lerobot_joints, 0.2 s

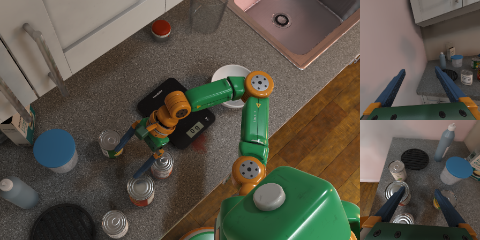R joints 80 102 -78 126 -74 49 -21, 360 -243 145, 53 42 -74, 64 -77 1, 80. L joints -4 30 75 137 -74 87 -25, 319 267 297, 89 -46 -7, -46 -87 -14, 80. Torso joints 856. Camera 270 44 1102, -4 -40 -92, -100 -5 7
{"right_j1.pos": 79.8, "right_j2.pos": 102.4, "right_j3.pos": -78.3, "right_j4.pos": 126.0, "right_j5.pos": -74.2, "right_j6.pos": 49.5, "right_j7.pos": -20.7, "right_grip.pos": 100, "left_j1.pos": -3.9, "left_j2.pos": 30.4, "left_j3.pos": 75.0, "left_j4.pos": 137.2, "left_j5.pos": -74.4, "left_j6.pos": 86.7, "left_j7.pos": -24.8, "left_grip.pos": 100, "t1.pos": 856.1}

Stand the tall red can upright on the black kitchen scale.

{"right_j1.pos": 80.4, "right_j2.pos": 105.3, "right_j3.pos": -78.5, "right_j4.pos": 126.6, "right_j5.pos": -68.4, "right_j6.pos": 52.0, "right_j7.pos": -28.9, "right_grip.pos": 100, "left_j1.pos": -3.9, "left_j2.pos": 30.4, "left_j3.pos": 75.1, "left_j4.pos": 137.3, "left_j5.pos": -74.4, "left_j6.pos": 86.7, "left_j7.pos": -24.8, "left_grip.pos": 100, "t1.pos": 856.1}
